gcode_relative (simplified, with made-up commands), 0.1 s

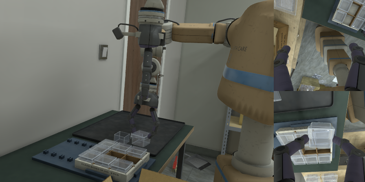R 363 -104 105, 7 12 -99, -87 50 0, 48, tips 0 -30 146, 0 35 145. L 363 162 315, 0 0 -100, 0 -100 0, 126, tips 0 75 146, 0 -74 147. Base. Camera 364 776 422, 3 -98 -19, -100 -4 8

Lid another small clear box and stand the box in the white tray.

T1 G91 G1 X7.3 Y20.5 Z-0.1 A-0.1 B-0.2 C1.8 S33.3
